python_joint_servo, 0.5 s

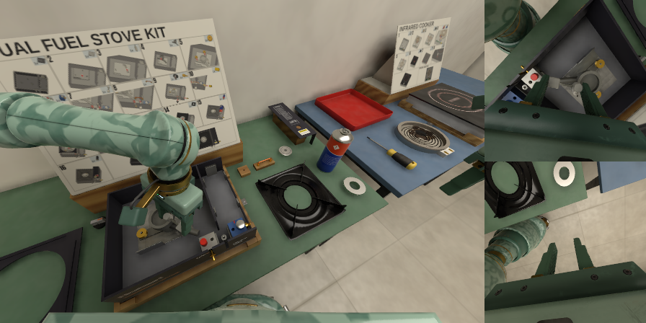R joints 76 93 -54 125 143 -126 58, 335 -426 257, 0 -1 -100, 34 -94 1, 32. L joints 101 35 -98 132 138 -115 -78, 297 150 170, -20 19 -96, 53 85 6, 59. Torso joints 314. Base. Head 0 50. Camera 153 0 546, 64 0 -76, 0 -100 0
right.servo_j([1.329, 1.628, -0.943, 2.187, 2.498, -2.195, 1.004])
right.gripper.move(0.032)
left.servo_j([1.763, 0.614, -1.711, 2.299, 2.410, -1.999, -1.354])
left.gripper.move(0.059)
torso.move(0.314)
base.move(0.000, 0.000, 0.000)
head.move(0.000, 0.870)

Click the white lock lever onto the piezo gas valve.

right.servo_j([1.330, 1.628, -0.943, 2.187, 2.498, -2.194, 1.004])
left.servo_j([1.683, 0.103, -1.744, 2.028, 2.491, -2.116, -1.580])
left.gripper.move(0.049)
